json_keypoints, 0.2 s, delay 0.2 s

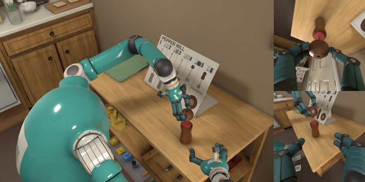R 470 -319 158, 25 89 -37, 96 -27 0, 80, tips 0 -49 146, 12 48 147, -12 48 147. L 486 -136 181, 29 -30 -91, 70 71 -1, 50, tips 0 33 145, 12 -33 146, -12 -34 146. Base. Camera 92 -820 960, 21 74 -64, 94 -33 -8
{"right": {"points": [439.5, -426.5, 202.5, 421.9, -305.6, 158.3, 517.6, -332.7, 157.9], "thumb": [0.0, -49.0, 145.5], "index": [11.5, 47.6, 146.6], "middle": [-11.5, 47.6, 146.6]}, "left": {"points": [450.8, -99.0, 289.5, 510.5, -110.8, 180.3, 461.3, -160.3, 181.1], "thumb": [0.0, 33.3, 144.8], "index": [11.5, -33.0, 146.2], "middle": [-11.5, -34.2, 146.3]}, "base": [0.0, 0.0, 0.000]}

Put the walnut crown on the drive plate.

{"right": {"points": [439.4, -426.5, 202.6, 421.6, -305.6, 158.4, 517.7, -332.9, 158.1], "thumb": [0.0, -49.2, 145.5], "index": [11.5, 48.0, 146.6], "middle": [-11.5, 48.0, 146.6]}, "left": {"points": [451.0, -99.3, 281.2, 505.5, -116.3, 172.1, 466.6, -155.4, 172.7], "thumb": [0.0, 20.7, 142.1], "index": [11.5, -23.6, 144.5], "middle": [-11.5, -21.8, 144.4]}}
